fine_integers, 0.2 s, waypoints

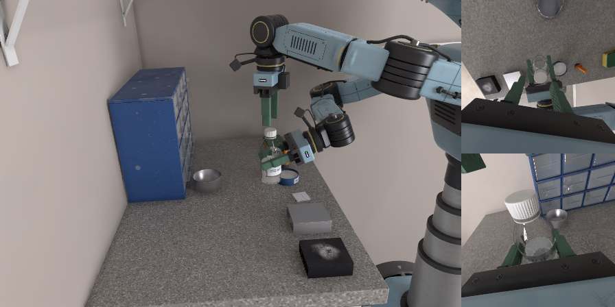R 568 -9 113, 94 -1 -35, -1 -100 2, 54. L 553 -3 236, 0 0 -100, -43 -90 0, 50. Camera 674 829 523, -2 -91 -42, -100 4 -5
56803,-852,11344,25691,72,17809,5374,55270,-271,23567,30626,-6972,-11,4973

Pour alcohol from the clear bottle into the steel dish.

56773,-871,11345,25687,34,17808,4390,55274,-277,23577,30624,-6967,-11,4973
